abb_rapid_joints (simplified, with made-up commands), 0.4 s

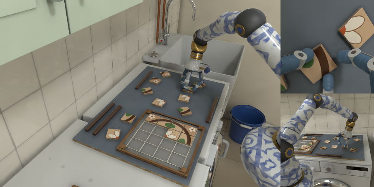R joints 16 49 -30 81 39 70 -82, 520 -233 38, 3 30 -95, 90 40 15, 41, tips 0 -31 146, 21 12 145, -26 16 147. Torso joints 519. Base. Camera 307 768 651, 36 -75 -55, -90 -44 2
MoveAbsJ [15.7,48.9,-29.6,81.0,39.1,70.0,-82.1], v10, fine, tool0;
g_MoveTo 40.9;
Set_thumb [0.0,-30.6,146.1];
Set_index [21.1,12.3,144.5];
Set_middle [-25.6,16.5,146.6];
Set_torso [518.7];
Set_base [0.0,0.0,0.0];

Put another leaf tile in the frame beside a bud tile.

MoveAbsJ [15.6,48.0,-29.7,80.9,38.7,70.8,-81.7], v20, fine, tool0;
g_MoveTo 25.9;
Set_thumb [0.0,-26.4,145.3];
Set_index [20.6,12.0,144.4];
Set_middle [-19.9,11.3,144.7];
